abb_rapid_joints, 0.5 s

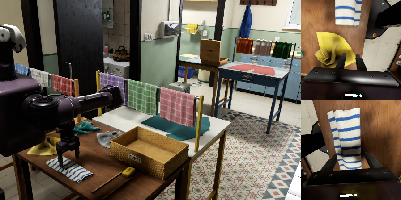R joints 90 9 -114 113 -67 -10 102, 305 2 50, 0 0 -100, 100 0 0, 88. L joints 105 67 -126 143 -71 -14 72, 271 231 102, 0 0 -100, -100 0 0, 31. Torso joints 753. Base. Camera -409 -1050 839, 75 56 -34, 61 -79 3
T_ROB_R: MoveAbsJ [89.8,9.2,-114.2,113.4,-67.5,-9.7,102.2], vmax, fine, tool0;
T_ROB_R: g_MoveTo 88.4;
T_ROB_L: MoveAbsJ [105.1,66.9,-125.9,142.9,-71.3,-13.9,71.9], vmax, fine, tool0;
T_ROB_L: g_MoveTo 30.7;
Set_torso [752.8];
Set_base [0.0,0.0,0.0];

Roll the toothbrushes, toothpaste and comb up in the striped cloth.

T_ROB_R: MoveAbsJ [89.5,9.2,-114.6,110.7,-66.7,-9.1,99.1], vmax, fine, tool0;
T_ROB_R: g_MoveTo 98.4;
T_ROB_L: MoveAbsJ [105.1,66.8,-125.9,142.9,-71.3,-13.9,72.0], vmax, fine, tool0;
Set_base [-0.1,0.0,0.0];
